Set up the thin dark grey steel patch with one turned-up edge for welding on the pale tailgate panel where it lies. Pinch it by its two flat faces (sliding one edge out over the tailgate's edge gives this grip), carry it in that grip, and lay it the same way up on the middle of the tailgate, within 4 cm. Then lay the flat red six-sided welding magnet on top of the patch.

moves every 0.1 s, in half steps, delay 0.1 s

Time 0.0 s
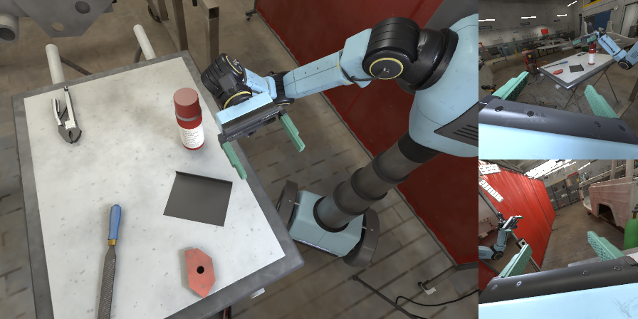C562 R524605306546507411411513455110e540651392 L632606251401507515516538591110e726652282

hold
R500494500 L500494500
R500480500e498482499 L500480500e501482498
R500464500e498464499 L500464500e501464498
R500452500e498454499 L500452500e501454498
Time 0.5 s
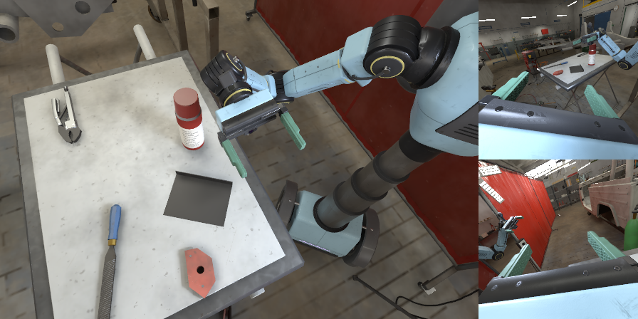C562 R524601305546507411411513455110e540650392 L632603250401507515516538591110e726650282

R500454500e498454499 L500454500e499456497
R500460500e502458501 L500460500e499460502
R500476500e508468501 L500476500e501470509
hold
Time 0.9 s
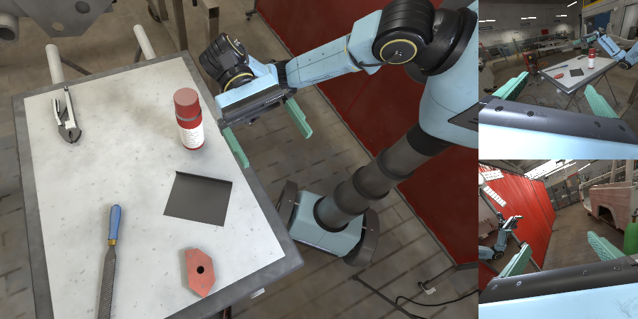C562 R524592305546507411411513455110e540640392 L632594250401507515517538591110e726641282

hold
hold
hold
hold
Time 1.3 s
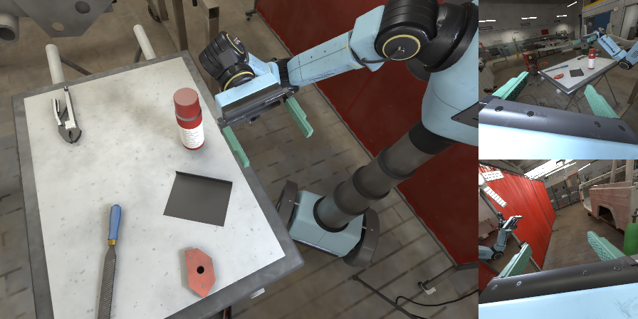C562 R524592305546507411411513455110e541638392 L632594250401507515516537591110e726639283

R500518506489510506500
R496536509479522511500
R498546512475526514500
R498546512477526515497
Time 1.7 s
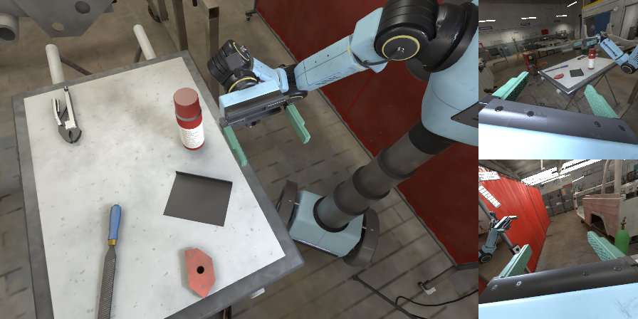C562 R524597307536500407407504464110e548643392 L632594251401507515517538591110e726639282

R496546511477528515500
R496546511477528515500
R495546513480528514500
R495546513482530514497
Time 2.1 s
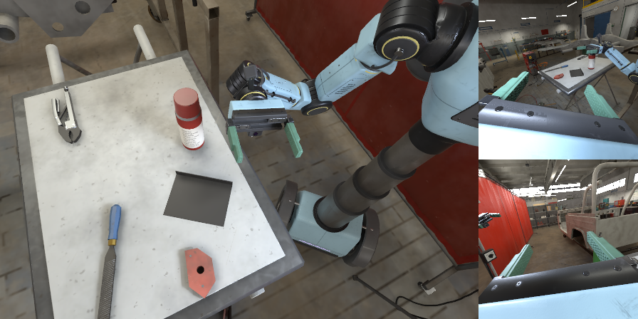C562 R523607310517487402402488485107e570653389 L632594250401507515517538591110e726639282

R495546513482530512500
R495546513484532513500
R492546514487532512500
R492548514487534512497
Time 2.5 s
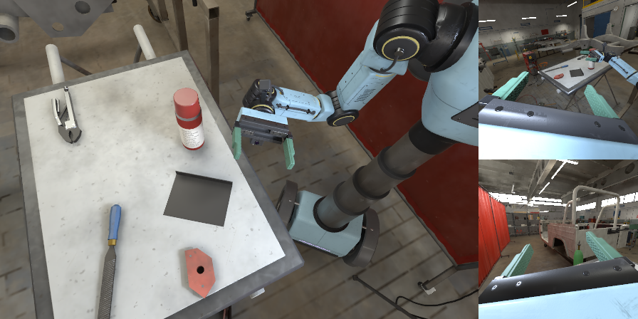C562 R522617313496475403403478510104e590656383 L632594250401507515517538591110e726639282

R490548515487534510500
R490548515491536507500e571490466
R490546515492536503500e563486486
R490542515493534502500e554484506
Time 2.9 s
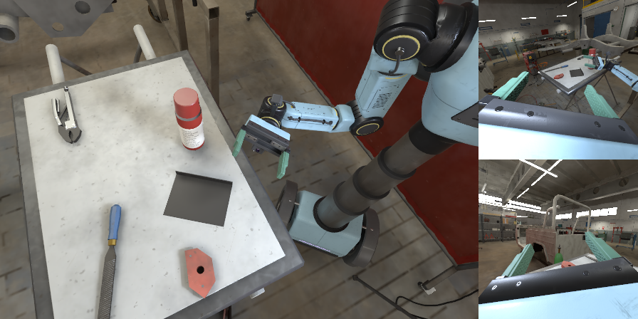C562 R520627316473467410411474537101e607655374 L632594250401507515517538591110e726639282

R492526510496522500500e525488540
R496510505498508499497e496492571
Re480490584
Re474486582
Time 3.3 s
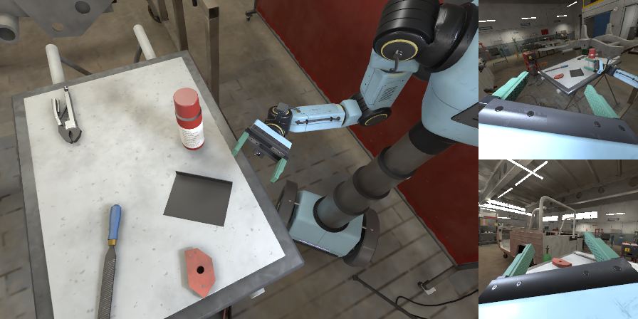C562 R518632318461464415416475549098e613653382 L632594250401507515517538591110e726639282

Re470482578
Re467482573
Re466480566
Re464480559
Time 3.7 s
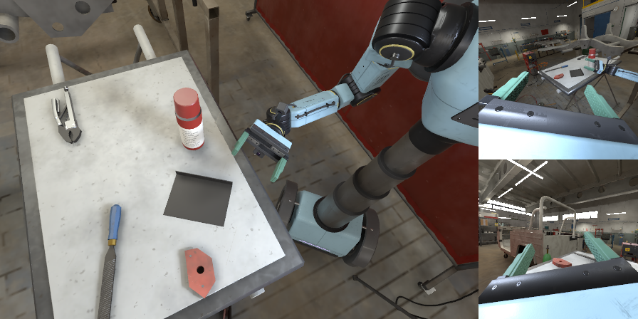C562 R518632318461464415416475548098e606649398 L632594250401507515517538591110e726639282

R497508503499508497497e488486532
R490524509499522491500
R484532509498530484500
R480528507495532479500
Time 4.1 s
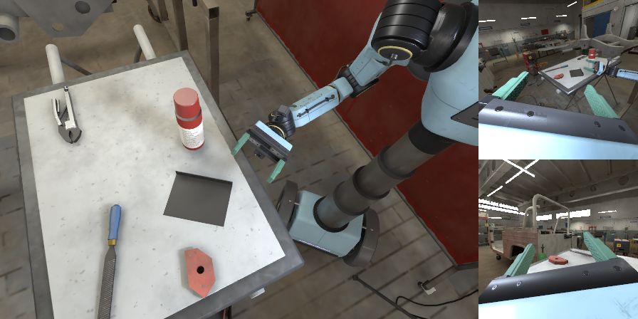C562 R517636319451466419420479557095e605647405 L632594251401507515517538591110e726639282

R476524506495528474495
R476518506496524471500
R475512503495522468500
R477508499493520467500
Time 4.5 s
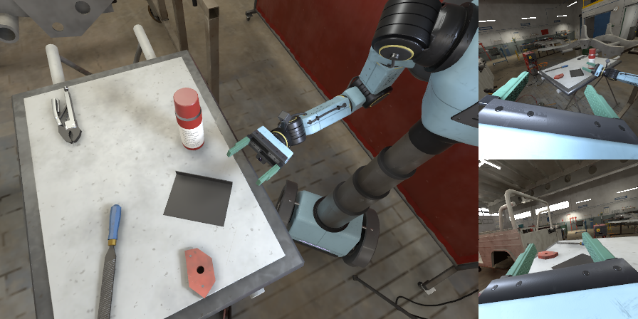C562 R512640320431475432431496572090e614648396 L632594251401507515517538591110e726639282

R475506497493520467496
R473506498496518466500
R473502498496518466500
R471502497495520468500
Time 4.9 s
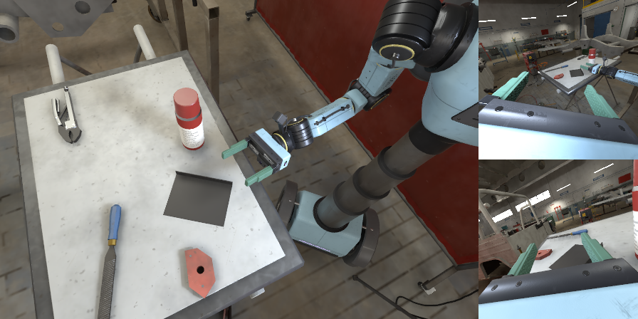C562 R506642320418491444443515581086e613649394 L632594250401507515516538591110e726639282

R470502495495522468496
R469502492495522468500e470522462
R466502493497522469500e466524450
R464504494499522470500e462524438
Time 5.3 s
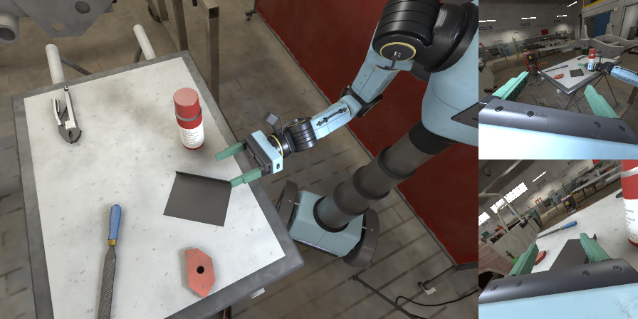C562 R500642319410509458462530587082e607652390 L632594250401507515516538591110e726639282

R460504493501524470495e457522428
R458508492503524469500e453518417
R456510491507524471500e448512413
R454512491511524472500 L500500500
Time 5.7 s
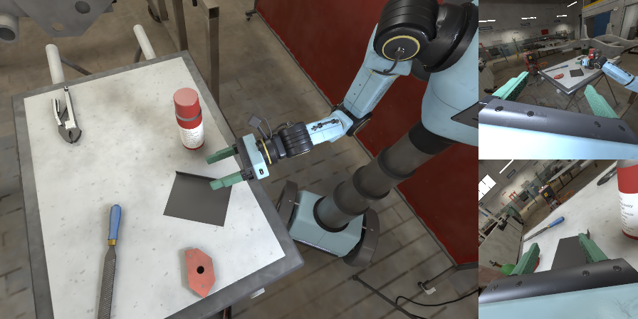C562 R491643317408530473485535592077e598657375 L632594250401507515516538591110e726639282

R450516491515524473495
R445520492517522472500
R443524491521520474500
R443528491527516476500
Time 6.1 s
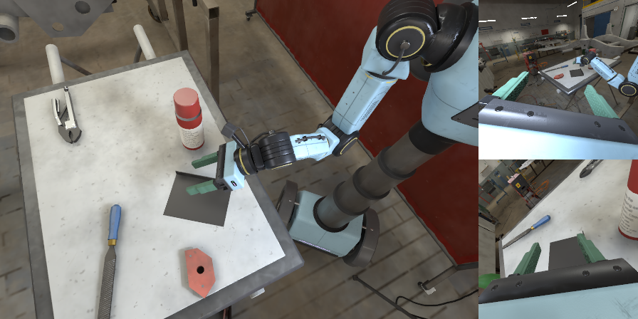C562 R480647315414550493507526596072e584657357 L632594250401507515516538591110e726639282

R445532492530512477496
R445534492530508479500
R457526494524504483500
R479512498
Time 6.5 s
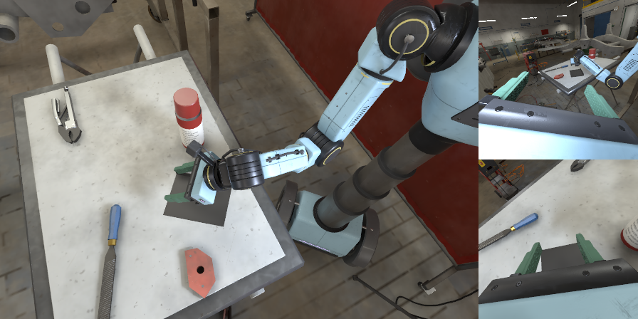C562 R468654314423563512518503598068e568653346 L632594250401507515516538591110e726639282

hold
hold
hold
R489520502
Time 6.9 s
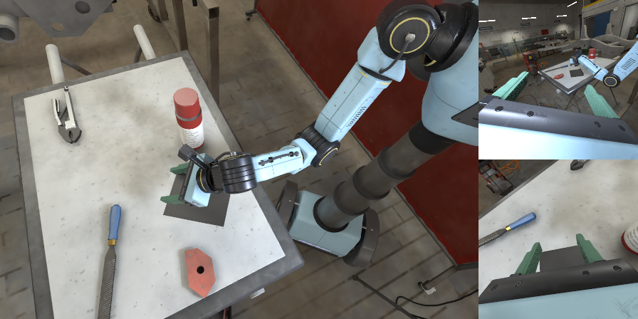C562 R467654314425564513518500598068e565651344 L632594251401507515516538591110e726639282

R477538504e497500503
R471546508
R474544507
R485536505
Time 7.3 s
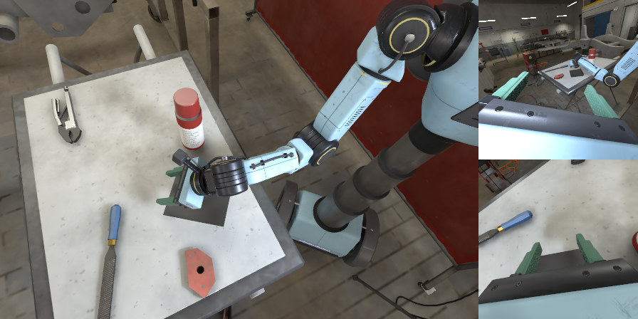C562 R462662315425564513518500598068e564651345 L632594251401507515517538591110e726639282

R496528500
R500522500
R505520498
R522516493501494498500
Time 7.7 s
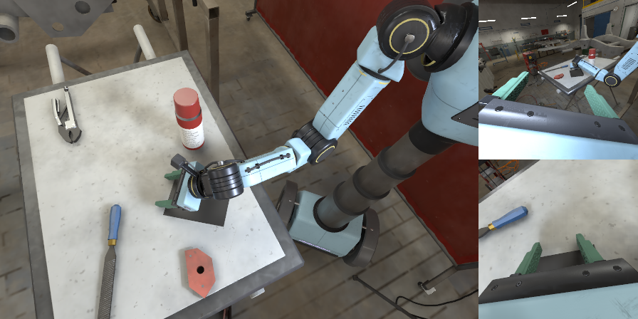C562 R461667315424564513518501598068e563651347 L632594251401507515516538591110e726639282

R541516484501486496500
R554516476501476496500
R565518472501466496500e548520536
R572518470502462494500
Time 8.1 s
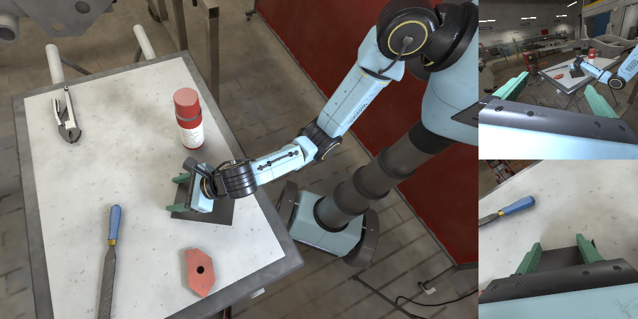C562 R468667312422562504505501600068e569654350 L632594251401507515517538591110e726639282

R575518473502462494500
R574518480502462494500e522512577
R574518486503460493500e498504600
R576518491505460493500e492496604
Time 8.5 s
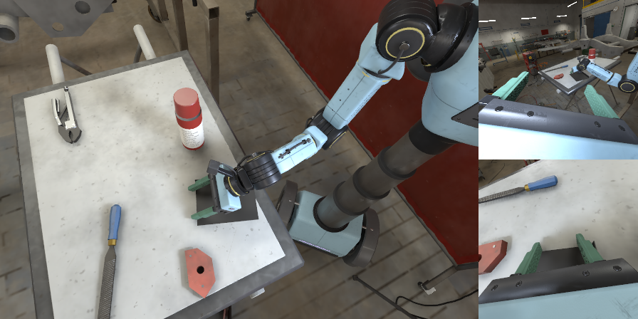C562 R483667306424562482478501597068e576657362 L632594250401507515517538591110e726639282

R571518495504464495500e491490595
R548518497504476495500e491492561
hold
hold
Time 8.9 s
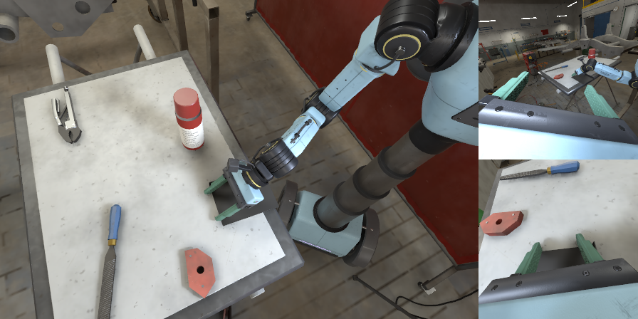C562 R494667305429562467458501591068e575656380 L632594251401507515516538591110e726639282

hold
R522518504504488495500e489490534
R540518507504478495500e481482566
R549518511504474495500e485478571
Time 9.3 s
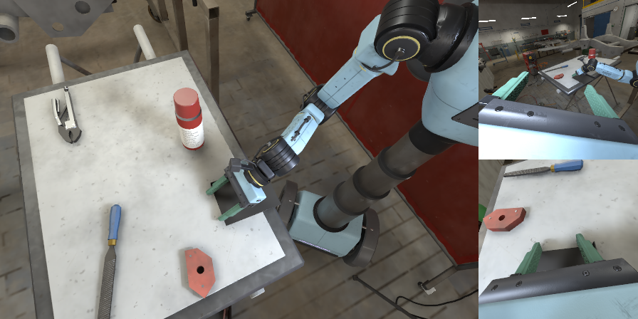C562 R497667305431562463453500588068e574655384 L632594250401507515517538591110e726639282

R548518508504476495500e486476563
R532518506504484495500e488482541
hold
R506518502
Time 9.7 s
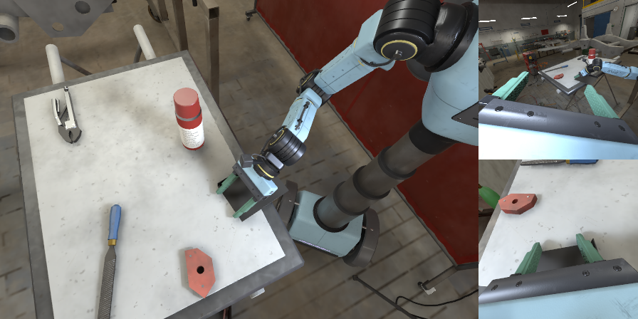C562 R504667306436562454442500581068e571651396 L632594251401507515516538591110e726639282

hold
R504514501505498498500
R500492500512494507500e474492505
R497466501521490519500e446480513
R502454505523488528500e452476520
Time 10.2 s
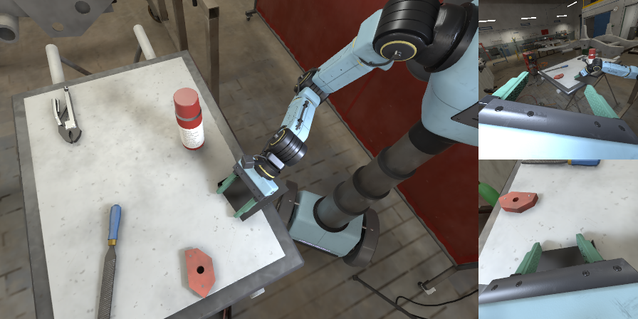C562 R503665306435562456440494580068e569650397 L632594250401507515517538591110e726639282

R514462514521488530497
R527476524521488530500
R534486528521488530500e501480541
R538490530521488530500e504478545
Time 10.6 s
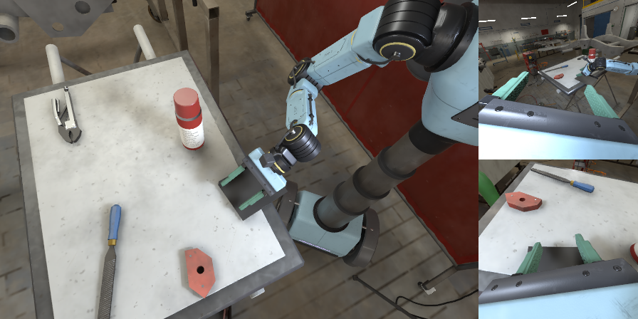C562 R507658310426554459437468571065e564646402 L632594250401507515517538591110e726639282

R539494532519488529500
R543496534519488529500
R545496533521488530500
R543496532521488530497
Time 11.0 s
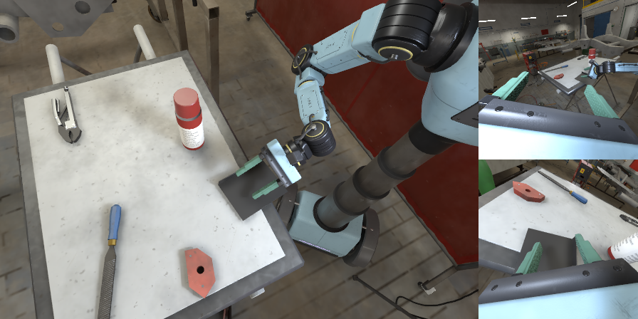C562 R516657317419543459441445559065e567641412 L632594251401507515517538591110e726639282

R543496532519488529500
R543496532519488529497
R543496532521488530500
R542498531521488530500
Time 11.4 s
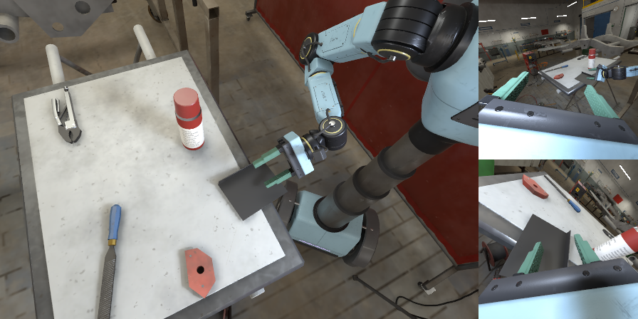C562 R526656323415531458451425544061e572636420 L632594251401507515517538591110e726639282

R540500530519488529500
R540502529518488531500
R539504526518488531497
R536508525519488529500
